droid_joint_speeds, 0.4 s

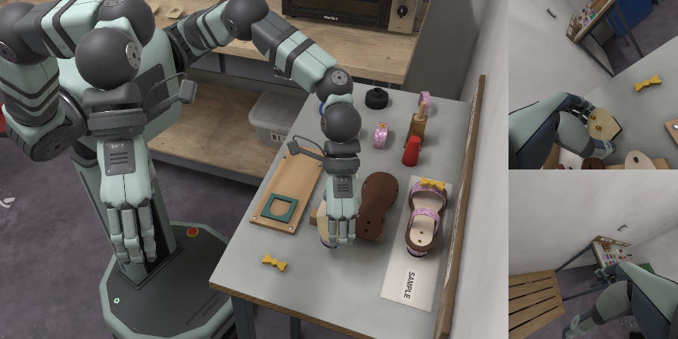R joints 157 2 16 60 72 -49 -19, 541 -294 1258, 0 0 -100, 72 -69 0, 81, tips 13 -10 103, 18 89 104, 3 90 105, -11 90 102. L joints 128 -11 -4 64 -38 -29 -10, 625 18 993, -4 0 -100, -66 75 3, 54, tips 13 -7 105, 17 -74 106, 3 -73 105, -10 -68 102. Torso joints 686. Base. Camera 906 -481 1721, -48 52 -71, 77 64 -6

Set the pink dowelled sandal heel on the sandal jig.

[0.00, 0.00, -0.01, -0.01, 0.00, -0.01, -0.01, 0.00, 0.000, 0.000, 0.000, 0.000, 0.000, 0.000, 0.000, 0.000, 0.000, 0.000, 0.000, 0.000, 0.44, -0.05, -0.14, 0.78, -0.54, 0.02, -0.48, 0.52, 0.000, 0.000, 0.000, 0.000, 0.000, 0.000, 0.000, 0.000, 0.000, 0.000, 0.000, 0.000, -0.001, 0.000, 0.000, 0.000]
